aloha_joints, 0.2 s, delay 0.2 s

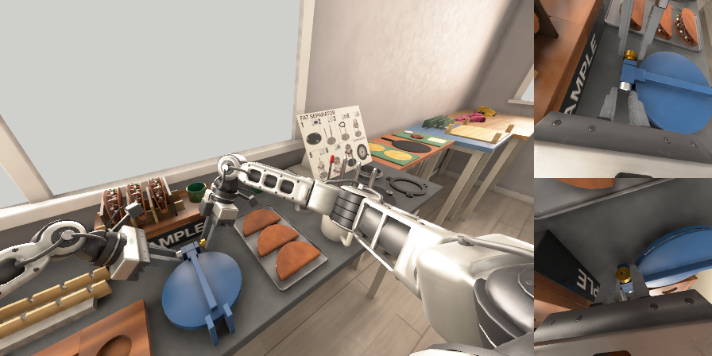R joints 63 33 -59 79 -91 85 128, 508 -111 44, -7 47 -88, -100 -3 6, 26. L joints 69 26 -80 78 -76 54 -48, 506 -21 35, 0 -70 -71, -100 -3 2, 20. Torso joints 406. Base. Head -32 30. Camera 116 -48 444, 73 -46 -50, -54 -84 0
[1.211, 0.453, -1.393, 1.361, -1.318, 0.950, -0.845, 0.19, 1.093, 0.569, -1.030, 1.370, -1.592, 1.489, 2.229, 0.23, 0.406, 0.000, 0.000, 0.000, -0.566, 0.525]

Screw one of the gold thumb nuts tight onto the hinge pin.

[1.225, 0.526, -1.467, 1.529, -1.494, 0.747, -0.799, 0.32, 1.082, 0.583, -1.031, 1.408, -1.608, 1.457, 2.237, 0.14, 0.406, 0.000, 0.000, 0.000, -0.565, 0.525]
